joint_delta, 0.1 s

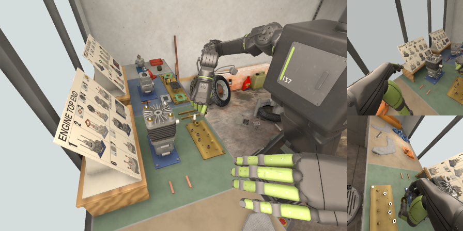R joints 34 64 -41 138 66 -66 11, 342 -164 165, -1 1 -100, 63 78 0, 7, tips 18 31 107, 18 61 109, 7 45 63, -10 43 56, -22 42 51. L joints 81 87 -64 123 112 -47 15, 411 231 359, 4 -51 -86, -88 38 -27, 96, tips 8 30 114, 22 -117 119, 4 -118 124, -14 -119 117, -38 -123 85. Torso joints 459. Base. Camera 610 320 623, -20 -73 -65, -95 30 -4

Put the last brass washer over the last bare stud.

R602462525464586416497493t499507496i502491495m500499500r500500500l500500500 Lt500500500i500500500r500500500l500499500
